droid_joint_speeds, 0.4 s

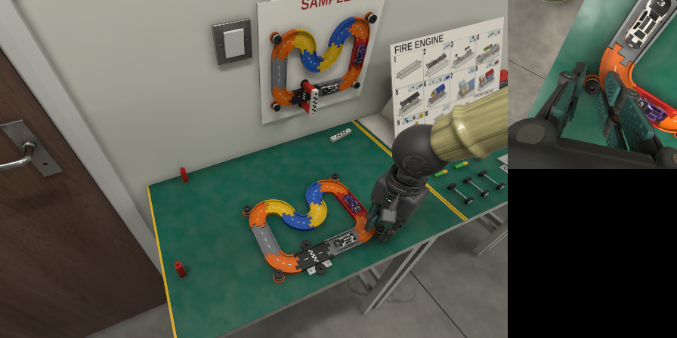R joints 155 20 16 131 -44 -38 107, 545 -192 31, 0 0 -100, 89 46 -1, 26. Torso joints 449. Base. Camera 260 127 583, 69 -9 -72, -18 -98 -5

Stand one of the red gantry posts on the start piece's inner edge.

[0.05, 0.01, 0.25, -0.16, 0.13, -0.31, -0.18, 0.74, -0.002, 0.000, 0.000, 0.000]
